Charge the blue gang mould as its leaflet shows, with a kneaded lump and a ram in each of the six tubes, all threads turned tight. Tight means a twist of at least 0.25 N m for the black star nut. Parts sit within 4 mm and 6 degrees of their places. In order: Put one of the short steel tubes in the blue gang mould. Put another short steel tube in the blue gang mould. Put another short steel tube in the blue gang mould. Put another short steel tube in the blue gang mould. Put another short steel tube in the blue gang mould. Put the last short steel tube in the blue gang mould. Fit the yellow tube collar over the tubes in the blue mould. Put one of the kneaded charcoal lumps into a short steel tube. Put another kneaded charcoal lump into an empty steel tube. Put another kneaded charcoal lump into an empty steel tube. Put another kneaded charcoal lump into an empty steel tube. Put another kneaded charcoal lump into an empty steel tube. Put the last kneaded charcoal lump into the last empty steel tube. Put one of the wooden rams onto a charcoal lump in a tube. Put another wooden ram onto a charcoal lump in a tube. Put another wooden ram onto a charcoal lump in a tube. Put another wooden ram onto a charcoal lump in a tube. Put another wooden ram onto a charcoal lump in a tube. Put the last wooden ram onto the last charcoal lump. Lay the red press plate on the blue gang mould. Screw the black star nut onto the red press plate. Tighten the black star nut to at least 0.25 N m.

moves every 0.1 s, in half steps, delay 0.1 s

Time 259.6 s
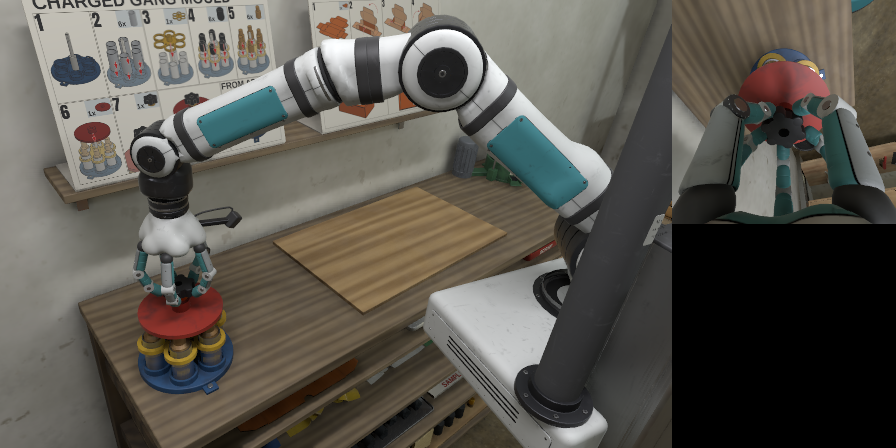C531 R441636419501600500436500424046t500471646i529489647m520526647r481525646l475491646e534534406

R500496500502608502500
R500496500500608500500
R500496500500608500500
R500496502500608500500t500513494i481509491r515488492
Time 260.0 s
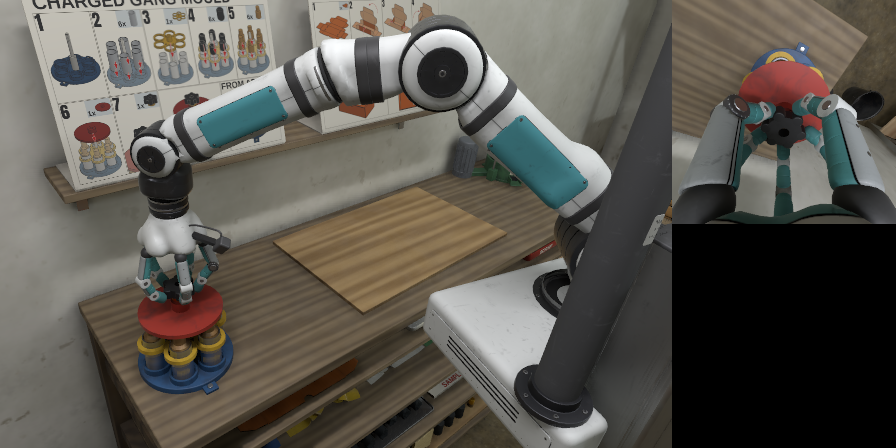C531 R441636419501600500400501504046t500471646i529489647m520526647r481525646l475491646e534534406

R502496502502608500500
R502496502502608500500
R502496502500608500500
R502496502500608502500
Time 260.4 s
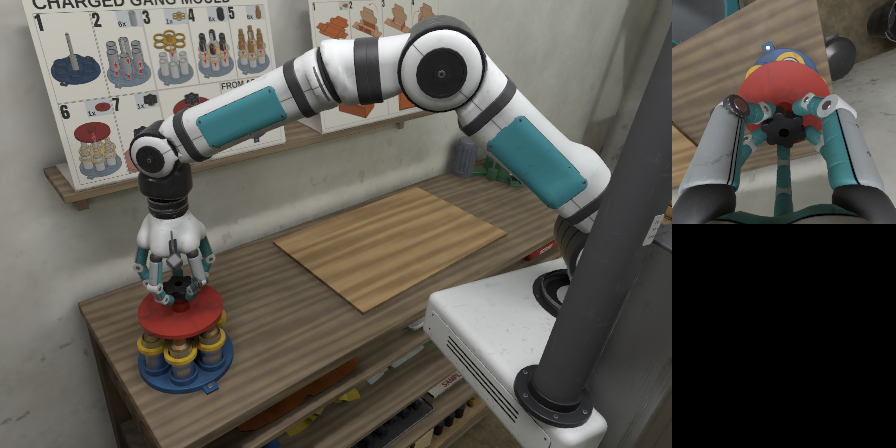C531 R441636419501600500433500574046t500471646i529489647m521526647r481525646l475491646e534533406

R502496502500608500500
R502496502500608500500i481510491m486482490l513506494
R502498502500608500500
R502496500500608500500
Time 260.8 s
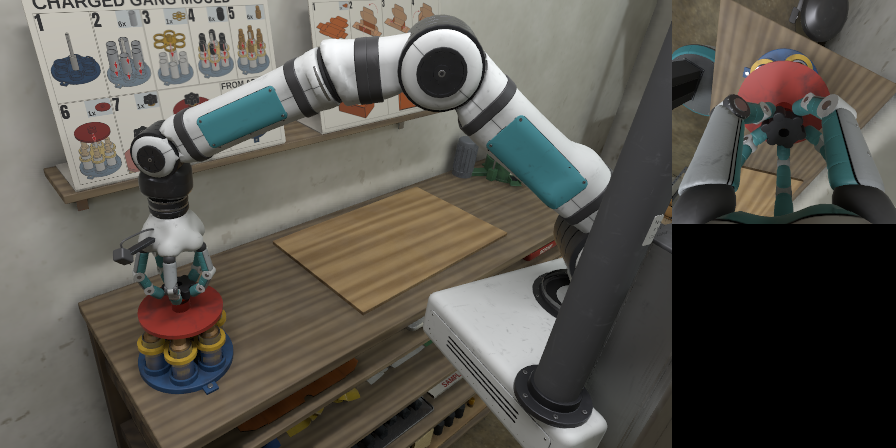C531 R441637419500600500508500600046t500471646i529489647m521526647r481525646l475491646e534533406

R502496502500608500500
R502498502500608500500
R502496500500608500500
R502496500500606500500
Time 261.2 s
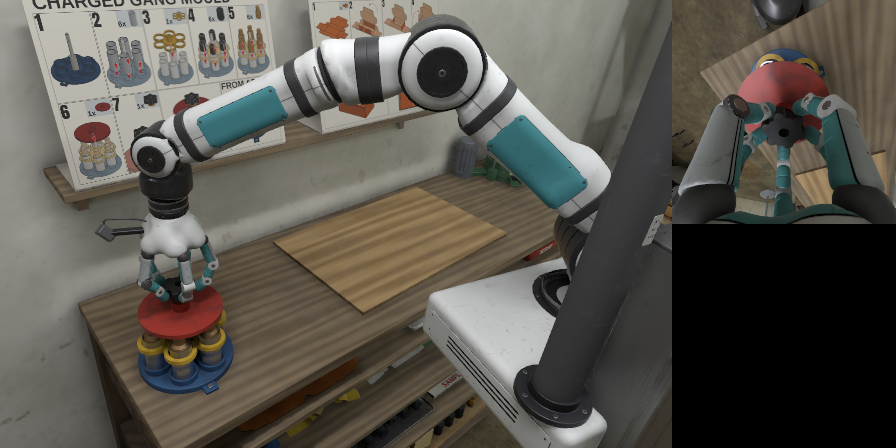C531 R440637419500600500577500564046t500471646i529490647m521526647r481525646l475492646e534533406

R502498500500602500500r516488492l512505494
R504496500500576500500
R504496500500536500500
hold
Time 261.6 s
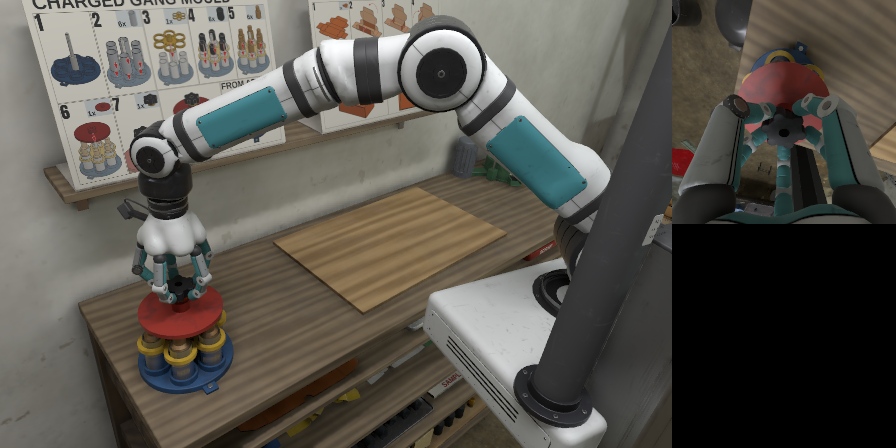C531 R440637419500600500600500506046t500471646i530490647m521526647r481526646l475492646e534534406

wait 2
Rt500511495i482509491m486482491r514487492l511504495
Rt500505498i491505496m493491496r508495497l505502498
Rt500499500i500500501m500500501r501500500l500501500
R502494500i501500500m500501500r500501500l499500500
hold
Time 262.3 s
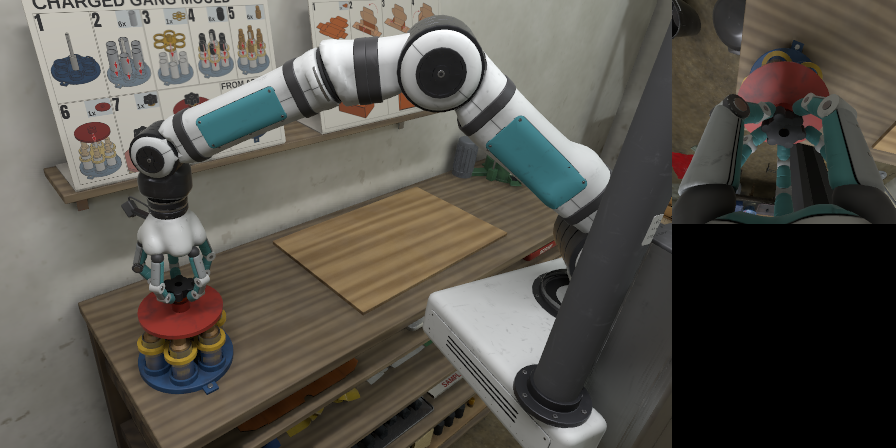C531 R440636419500600500600500505049t500470647i531489647m521527648r480526647l474491646e534533406

Rt500500499i500500499m500500499r500500499l499500499
R504498500500498502500t500499499i501500499m501501499r500501499l499500499
R504498500500480502500t500494500i505499500m503503500r498504500l494498500
R504498500500458500500t500489500i508498500m504506499r495508500l488496500
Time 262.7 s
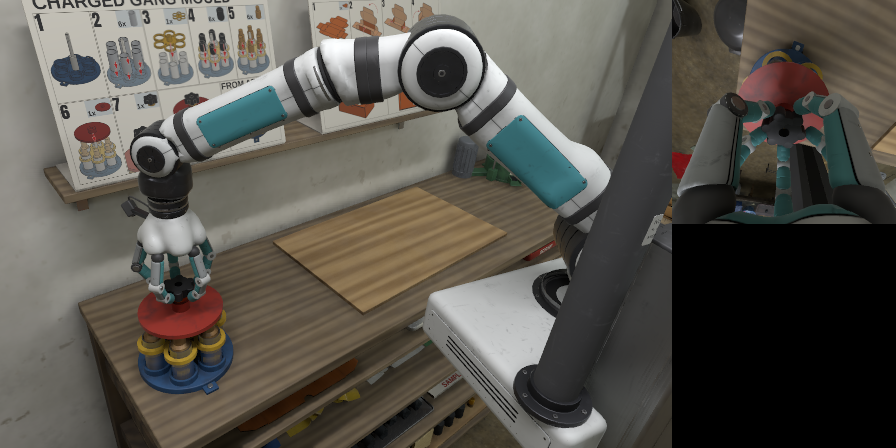C531 R440636419500600500599500511053t500468646i532489647m522529647r479528647l472490646e534533406

R504498500500430500500r494510499l485496500
R502498498500406500500t500494500m501503499r497505499l489497500
R502496498500396500500r500501500l496499501
R504496498500394500500r501498501l501500501
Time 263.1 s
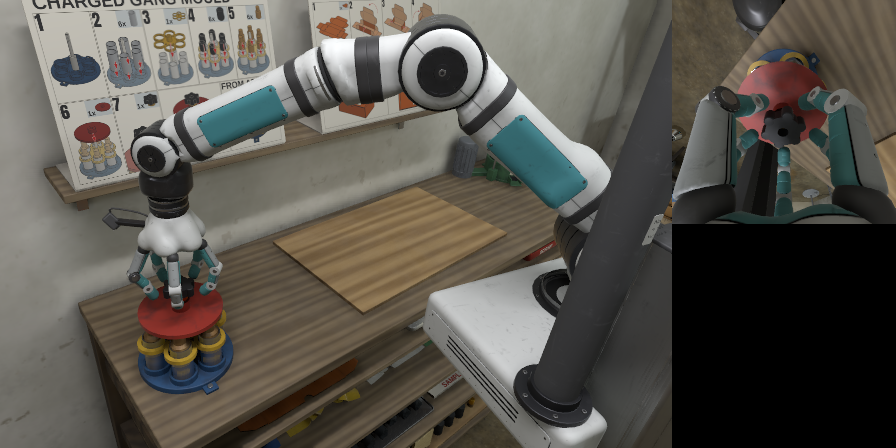C531 R440636419500600500580500560069t500459646i539487647m525534647r474536646l459486646e534533406

R504498500500394500500
R504498500500394500500
R502498500500392500500
R502498498500392500500
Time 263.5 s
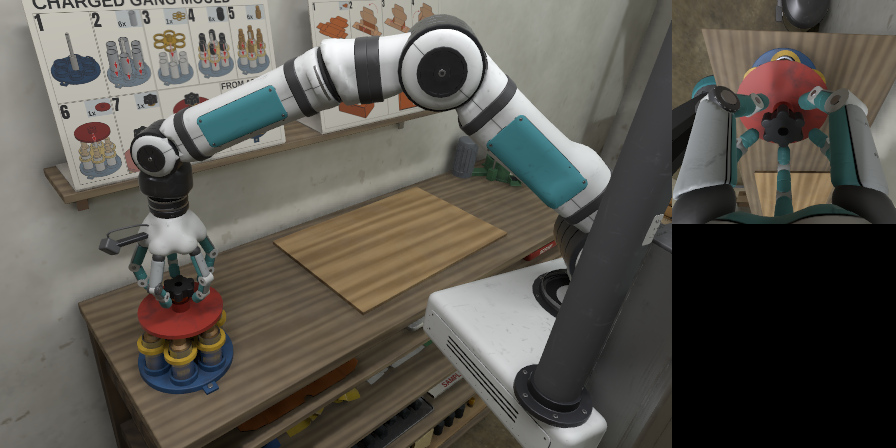C531 R440636419500600500503500600068t500458646i539487647m525534647r475534647l460487647e534533406

R502498498500394500500
R504496500500394500500
R504496500500394500500
R504498500500394500500
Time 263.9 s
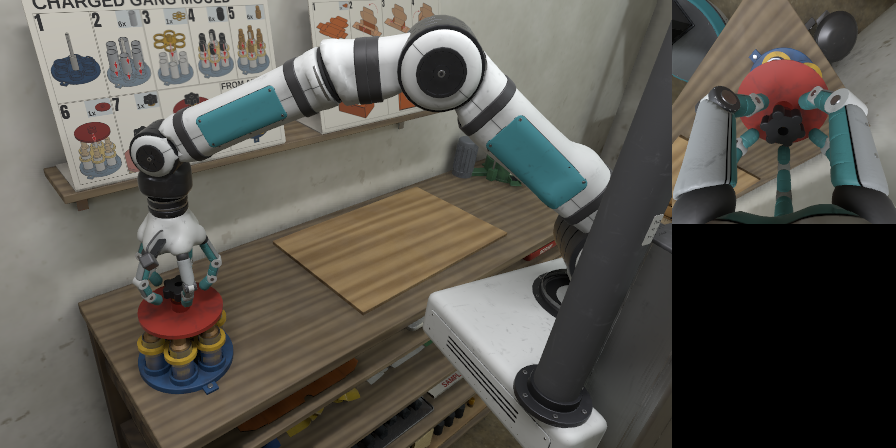C531 R440636419500600500438500579068t500458646i539487647m525534647r475534647l460487647e534533406

R502498498500392500500
R502498498500392500500
R502498500500394500500
R504498500500394500500
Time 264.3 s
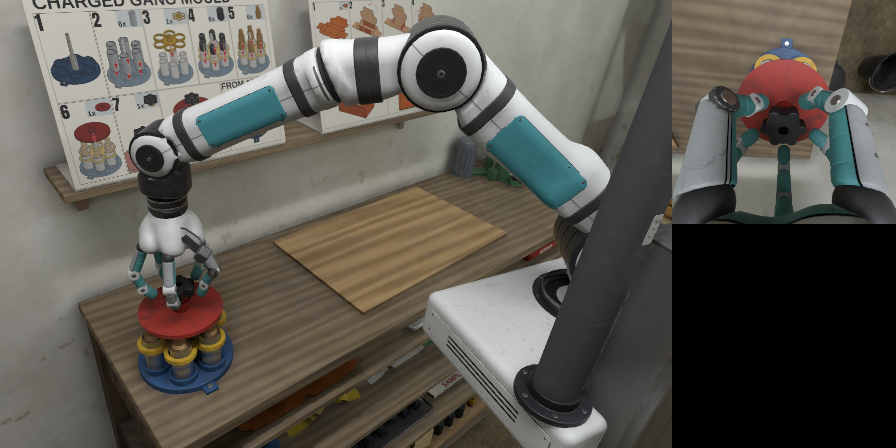C531 R440636419500600500401500510068t500458646i539487647m525534647r475534647l460487647e534534406

R504496500500394500500
R504496498500392502500
R502498498500392502500
R502498500500394500500
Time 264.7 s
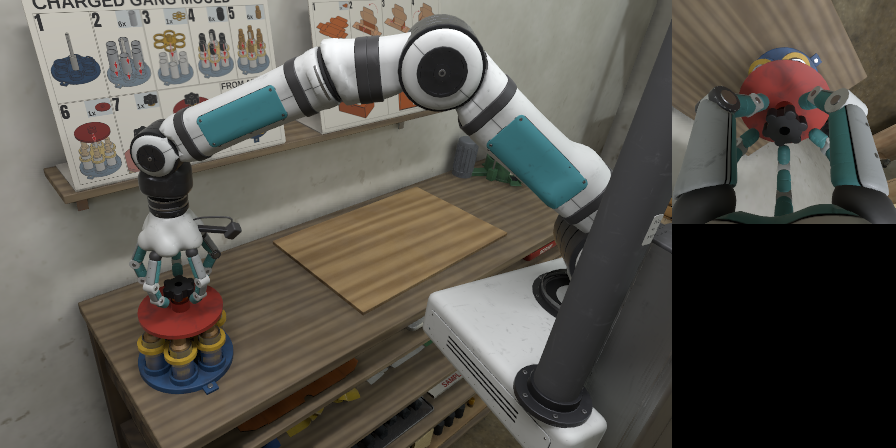C531 R440636419500600500424500436067t500458646i539487647m525534647r475534647l460487647e534533406

R504498500500394500500
R504498500500394500500
R504498498500394500500
R502498498500392500500
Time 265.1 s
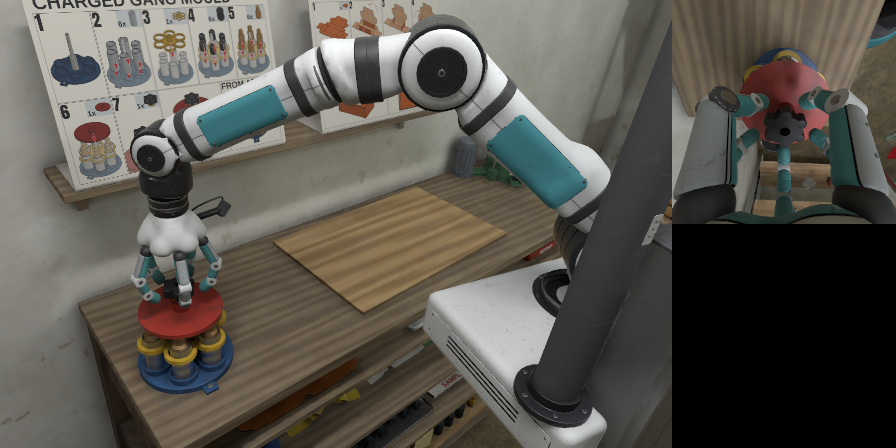C531 R441636419500600500502500400067t500458646i539487647m525534647r475534647l460487647e534533406

R502496500500392502500
R504496500500394502500
R504498500500394500500
R504498498502394500500
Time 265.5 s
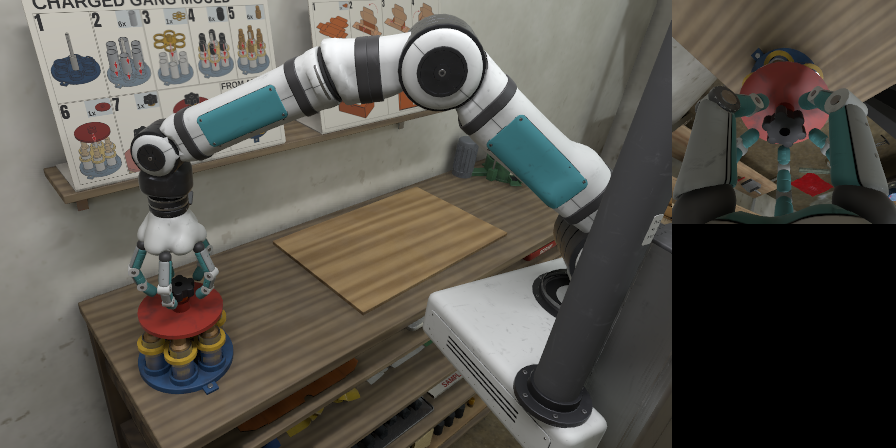C531 R441636419500600500566500425067t500458646i539487647m525534647r475534647l460487647e534533406

R502498498500414502500
R502496500500454502500
hold
R504498500
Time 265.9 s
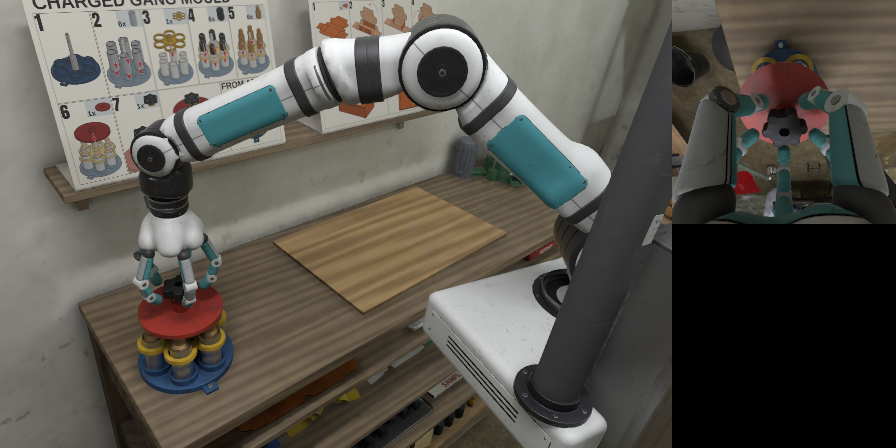C531 R440636419500600500594500466067t500458646i539487647m525534647r475534647l460487647e534533406

R504498498
Rt500502501i497501500m498498500r502497500l503501500
R502498498t500506501i493502500m496495500r504494500l507502500
R502500500500508500500t500509500i490503500m494492500r506492500l509503500
R504500500500522500500t500511500i489504500m493491500r507491500l511504500
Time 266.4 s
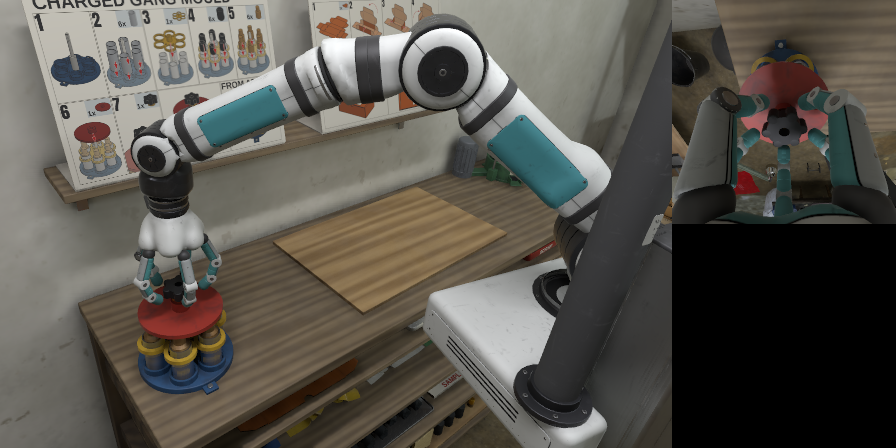C531 R440636419500600500594500465060t500462647i536488647m523531647r477531647l464488647e534533406

R504498500500544500500t500511500i489504500m493490500r507490500l511504500
R504498500500574500500t500501500i497501500m497496500r501499500l500500499
R504498500500596500500t500499499i500500499m497496500
R504500500500602500500t500507497i491503496m497496497r505491496l510502496
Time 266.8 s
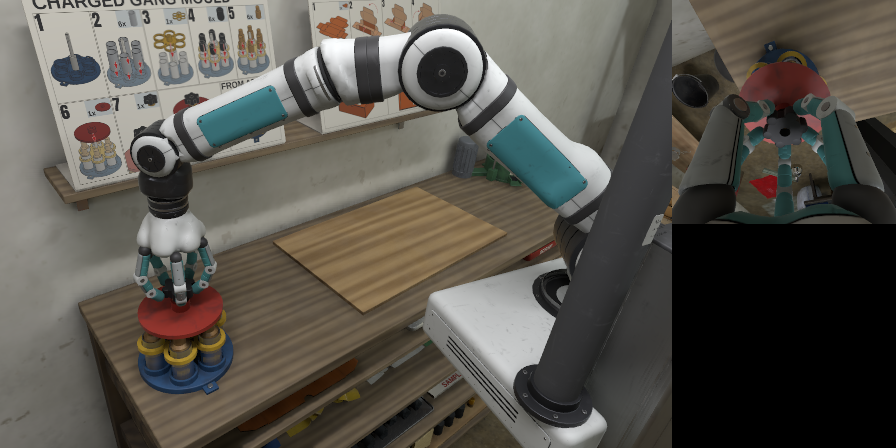C531 R440636419500600500578500437047t500468648i530490648m517524647r482527649l468490648e534533406

R502498498500602500500t500514495i485505493m493490494r509485493l518505494
R502498498500604500500t500518493i479507490m489486491r513480490l524507491
R502498498500604500500
R504498498500602500500r510480490
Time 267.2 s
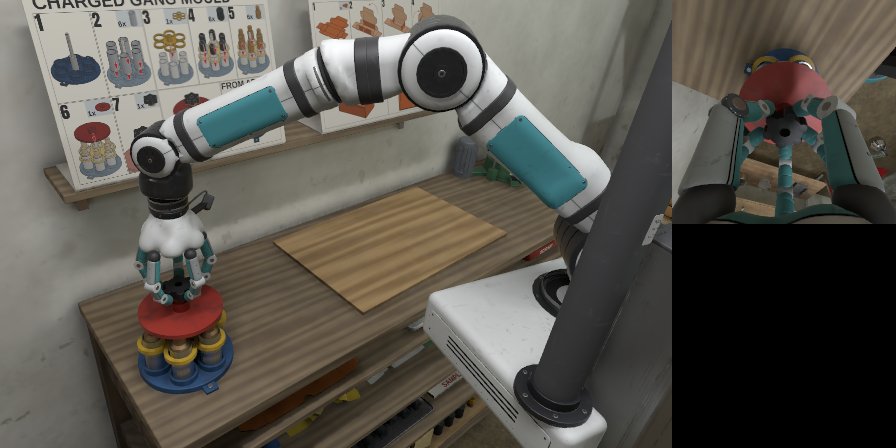C531 R440637419500600500502500400044t500469647i529491647m517522646r484527647l469491647e534533406

R504498498500602500500i481504492m487487492l522505491
R502498498498604500500i481503492m487488492r508479490
R502498500498606500500
R502498500500608500500i483501493r507479491
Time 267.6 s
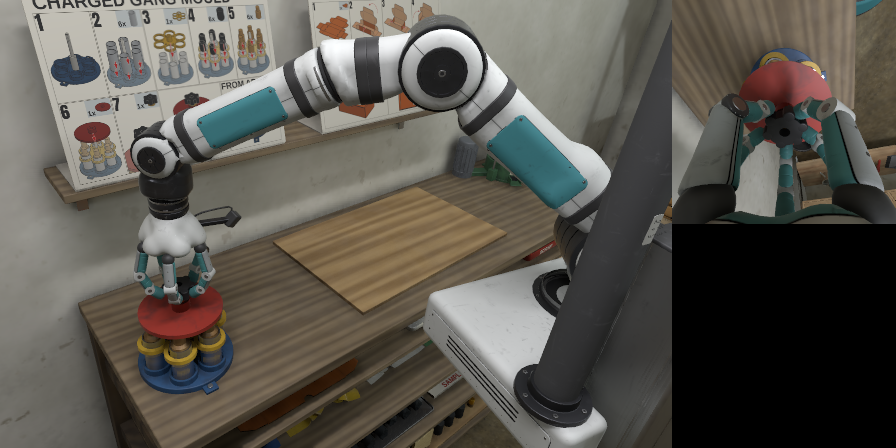C531 R441637419500600500432500427044t500469647i527494646m518521646r484526647l469491647e534533406

R502498500500608500500
R502498500498608500500i483500493m486489492
R502498500498608500500
R502498500500608502500
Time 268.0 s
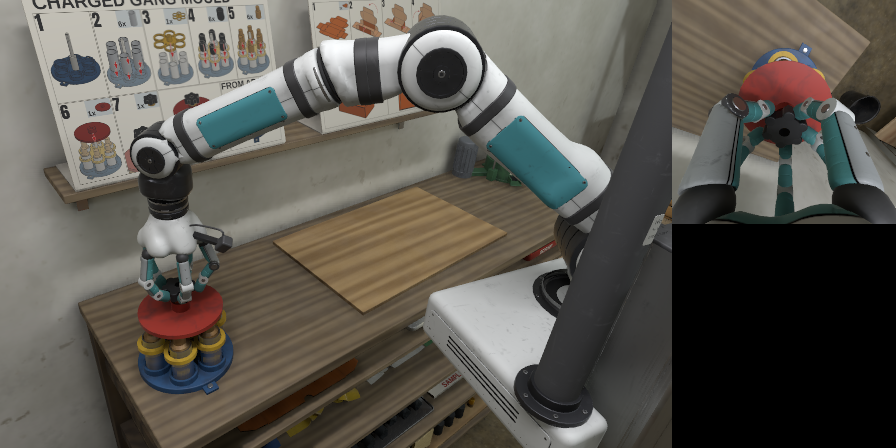C531 R441637419501600500400501498043t500468647i527494646m517521646r484526647l469491647e534534406

R500498500500608502500i483499493m486490492
R500498500500608502500
R500498500500608500500i483498493
R502498500500608502500
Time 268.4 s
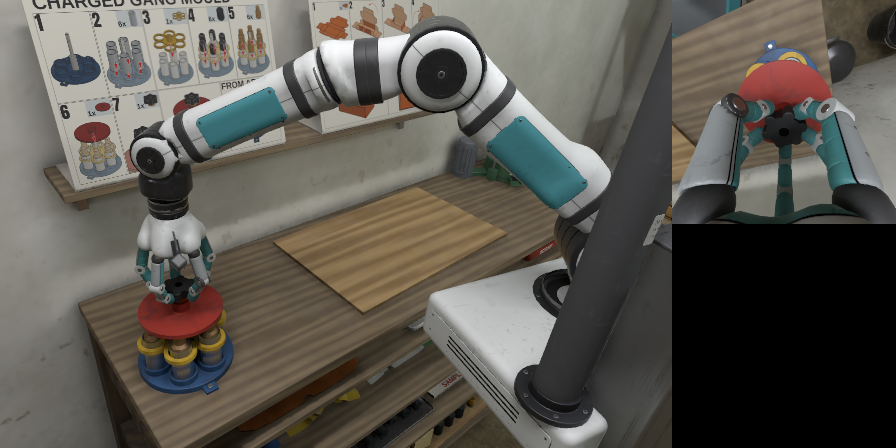C531 R441637419501600500429500571043t500468647i526493646m516521646r483526647l469491647e533534406

R502498500500608502500i484497494m487491493r508479490l523506490
R502498500500608502500
R502498500500608502500
R502498500500608502500
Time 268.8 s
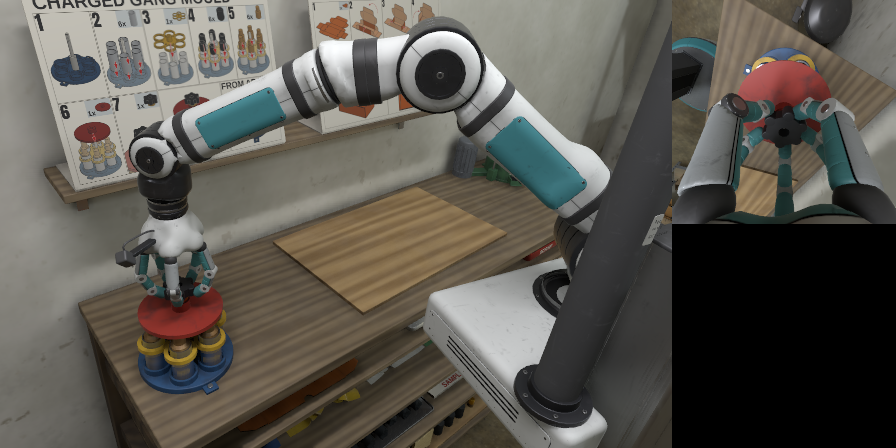C531 R441637419501600500502500600043t500468647i526493646m516521646r483526647l469490647e534534406

R502498500500608502500i484496494m487492493
R502498500502606502500
R502498500502604500500
R502498500500602500500i484494494m487493494r508479490
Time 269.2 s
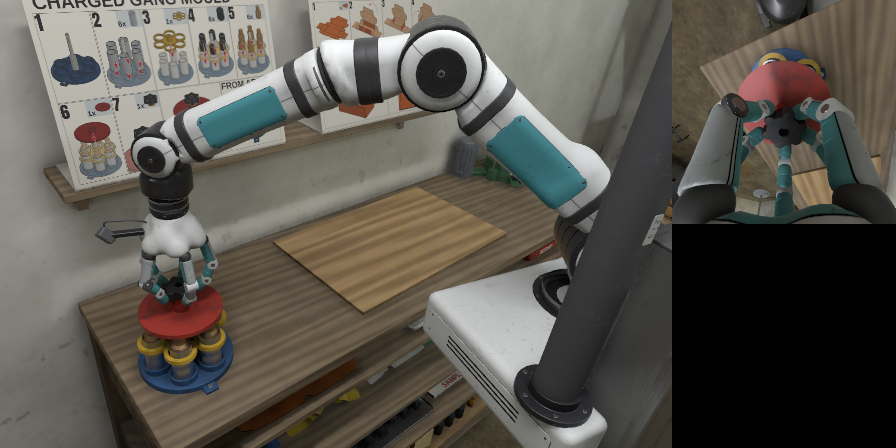C531 R441637419500600500573500568043t500468647i526493646m516521646r483526647l469490647e534534406

R502498500500602500500
R502498500502590500500
R502498500502552500500
hold
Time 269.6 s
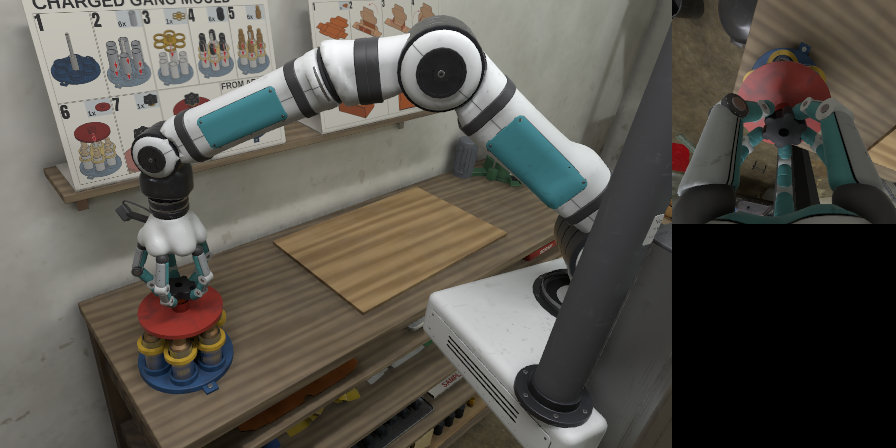C531 R441637419500600499600500507043t500468647i526493646m516521646r483526647l469490647e534534406

R502498500502502500500
hold
Ri485494495m486494494r507478490
Rt500512496i491499497m492495496r506486494l516504494
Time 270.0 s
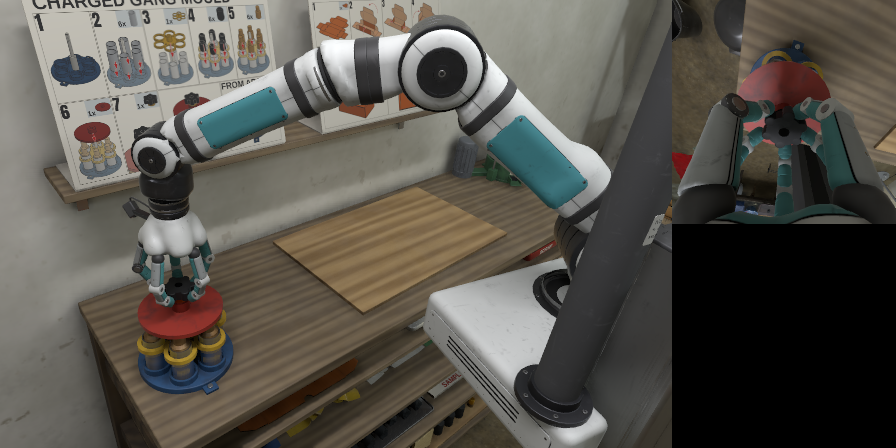C531 R441637419500600500600500504045t500468647i527494646m516522646r483526647l468490648e534533406

R502496500t500503499i498499499m498499499r501496499l504501499
Rt500499500i500499500m501500500r500501500l499500500
R502496500i500499500
Rt500499500i500499500m500501500r500500499
Ri501499500m500501500l500500499
R502498500500494500500t500496499i504497499m502503499r498502499l497499499
R504498500500476500500t500494499i510495499m505507500r495505499l494497499
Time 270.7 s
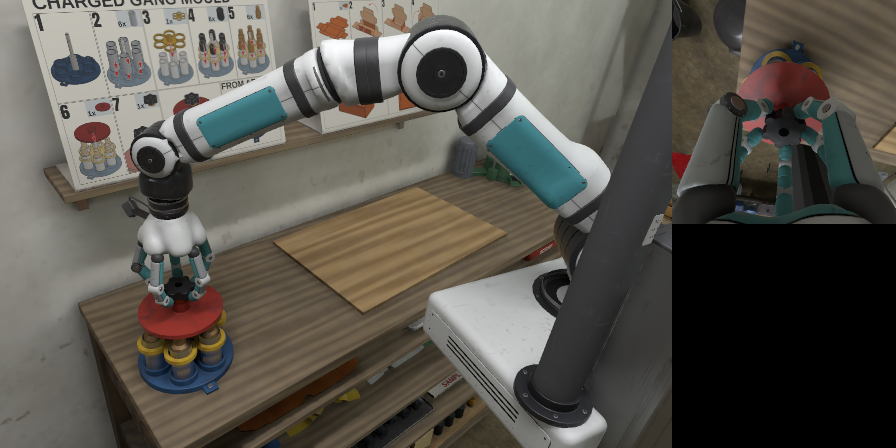C531 R440637419500600500600500506049t500466647i529493647m518524646r482528647l466490647e534534406

R504498500500454500500t500492499i514492499m507510500r492508499l492496499
R504498498500424500500t500495500i509495501r495505500l496498500
R504498498500404500500r497502500
R502498498500396500500i500500501
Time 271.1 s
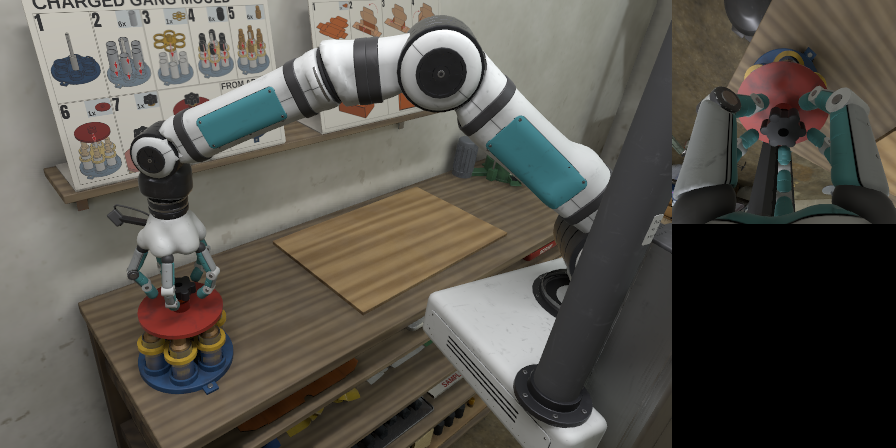C531 R440637419500600500584500555067t500458647i540487647m524533646r475534647l460487647e534534406

R502496500500394500500r500499500l501500500
R504496500500392500500
R504496500500392500500
R504498500500394500500
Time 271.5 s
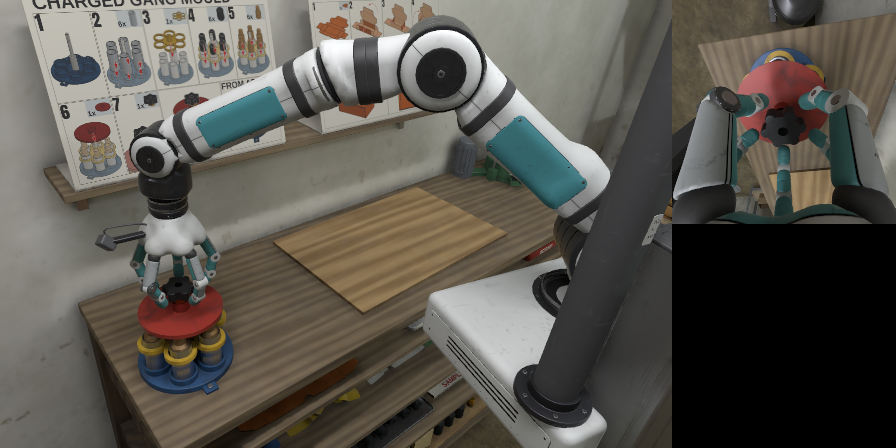C531 R441637419500600500519500598067t500458647i540487647m525533646r475534647l460487647e534534406

R502498500498394500500
R502498500498394500500
R502498498500392502500
R504498498500392502500
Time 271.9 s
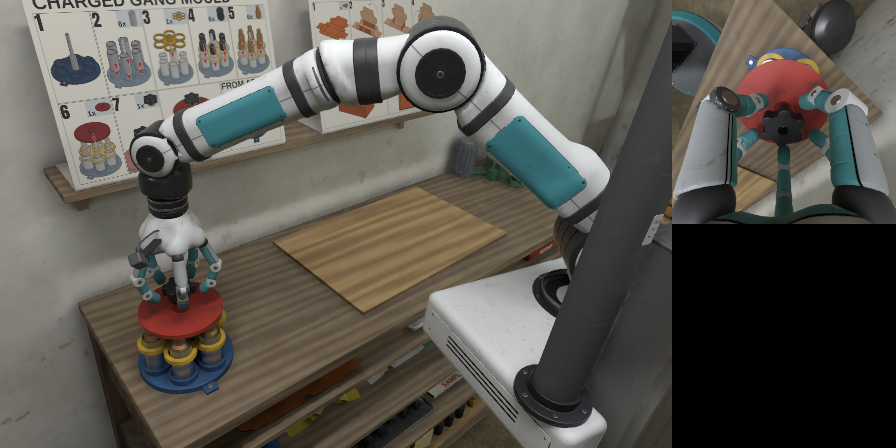C531 R440637419500600500443500582067t500458647i539487647m525533646r475534647l460487647e534534406

R504496498500394500500
R504498500500394500500
R502498500500394500500
R502498500502394500500
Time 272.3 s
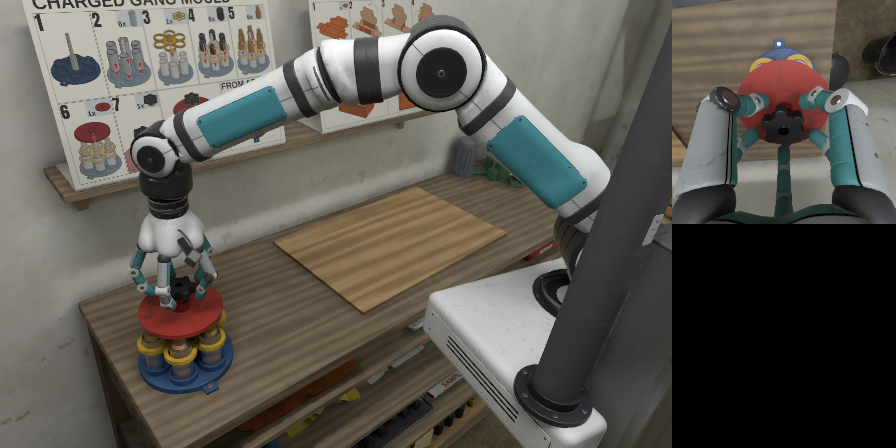C531 R441637419500600500404500526067t500458647i539487647m525533646r475534647l460487647e534534406

R504498500502392500500
R504498498500392500500
R502496498500394500500
R502496500500394500500
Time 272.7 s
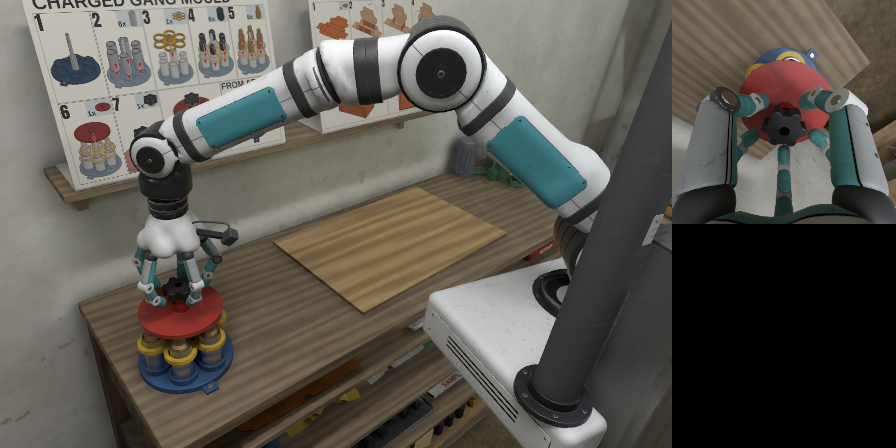C531 R440637419500600500419500441067t500458647i539487647m525533646r475534647l460487647e534534406

R504498500500394500500
R504498500500394500500
R504498498500392500500
R502498498500392502500
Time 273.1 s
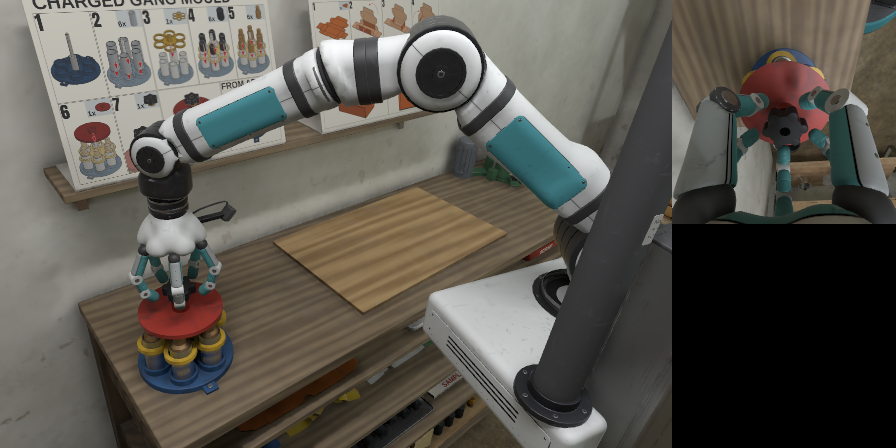C531 R441637419500600500486500401067t500458647i539487647m525533646r475534647l460487647e534534406

R502498500500394502500
R504496500500394500500
R504496500500394500500
R504498498500392500500
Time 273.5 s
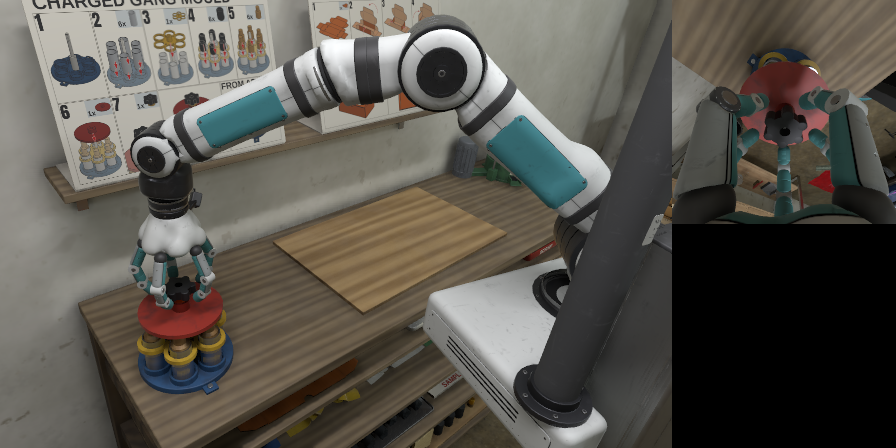C531 R440637419500600500561500421067t500458647i539487647m525533646r475534647l460487647e534533406

R504498500500394500500
R502498500500422500500
R502498500500464500500
hold
